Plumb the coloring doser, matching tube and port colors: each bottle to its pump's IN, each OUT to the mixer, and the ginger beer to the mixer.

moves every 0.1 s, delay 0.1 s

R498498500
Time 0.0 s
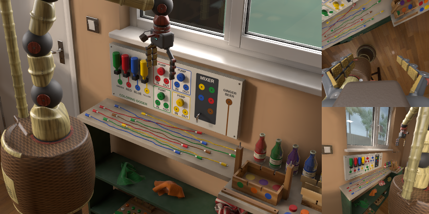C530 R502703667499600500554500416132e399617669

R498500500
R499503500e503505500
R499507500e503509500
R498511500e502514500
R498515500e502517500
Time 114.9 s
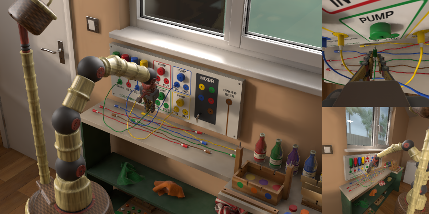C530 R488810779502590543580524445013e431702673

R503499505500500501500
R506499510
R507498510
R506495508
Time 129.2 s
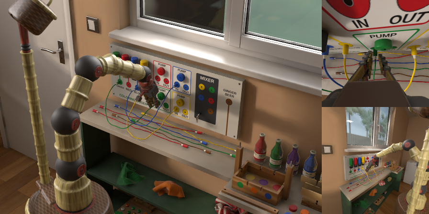C530 R492804783518587547583512446020e427700670

R471470483497492501500
R465470492495487501500
R461474501494484501500
R460480510494482501500
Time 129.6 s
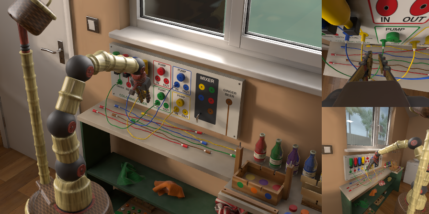C530 R477792779509589544591510460020e421696664

R460486514494481501500
R460492519494481501500
R460496523494482501500
R459499525494482500500
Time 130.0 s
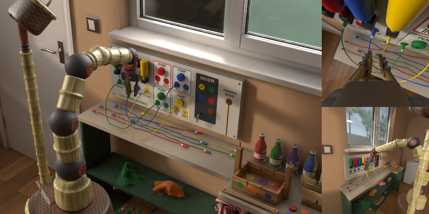C530 R461789787498593536598508485020e420697670

R459499524494482499500
R459499523495482499500
R459499521495482499500
R458500520495482499500
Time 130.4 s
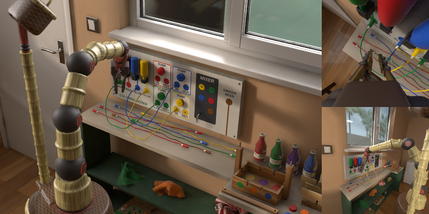C530 R443789798491596526599506511020e419700682

R458500519495482498500
R459504518496482498500
R460506517496482498500
R462511516496482497500
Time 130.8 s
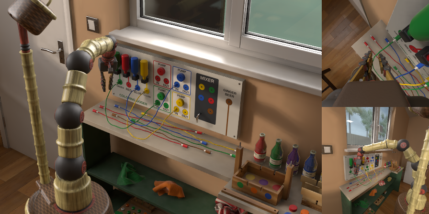C530 R425792806489598516593504537020e416705693

R463516516496482497500
R465521515496482496500
R467525513497483496500
R471529511497483496500
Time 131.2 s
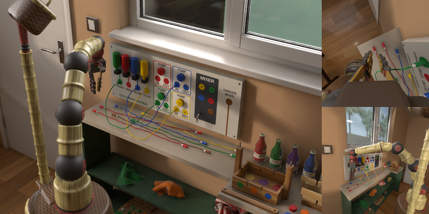C530 R410801814492599507580502560020e410712706

R476532509497482496500
R484533506498483496500
R490532503499486496500
R495525500499489497500
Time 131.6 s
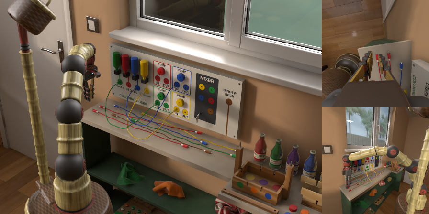C530 R403816817498600501563501578020e406719714

R498518499499492498500
R500508499500496499500
hold
hold
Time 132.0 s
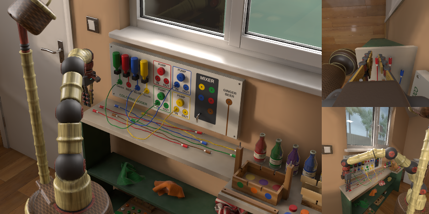C530 R402821817500600500557500582020e405721716

hold
R507502495
R515506491500499500500
R522508487
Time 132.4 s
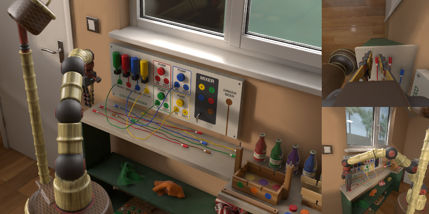C530 R405823816500600500557500582020e406721715

R523509486
R517510490
R510512493500499499500
R504513497
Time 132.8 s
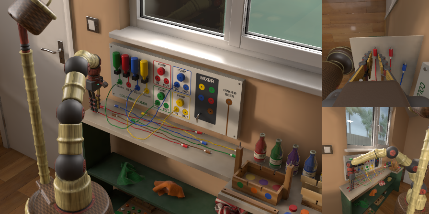C530 R413828812499600500556500583020e409720713

R501511498
R500506498
hold
hold
